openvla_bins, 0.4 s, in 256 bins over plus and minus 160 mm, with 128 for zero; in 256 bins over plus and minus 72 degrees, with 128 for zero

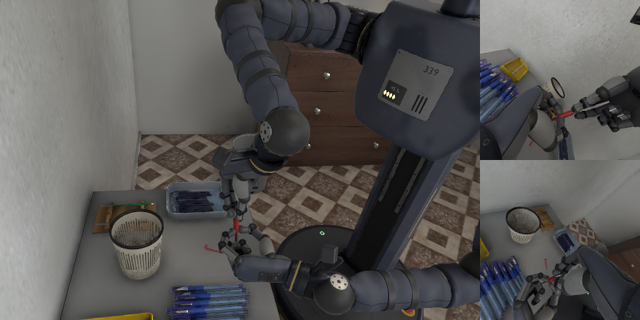R -7 101 658, -1 90 43, -57 -35 74, 3, tips 16 37 125, 24 55 126, 7 55 126, -10 41 60, -22 40 54. L -14 137 683, -47 -61 64, 88 -27 40, 0, tips 18 -35 106, 19 -55 108, 6 -44 64, -10 -42 58, -21 -41 52. Camera 1263, 10 -81 -58

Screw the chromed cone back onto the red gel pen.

128 128 128 128 128 128 51 128 124 127 128 134 127 128 134 127 128 129 131 129 128 130 128 128 128 128 128 128 1 128 128 128 128 128 128 128 128 128 128 128 128 128 128 128
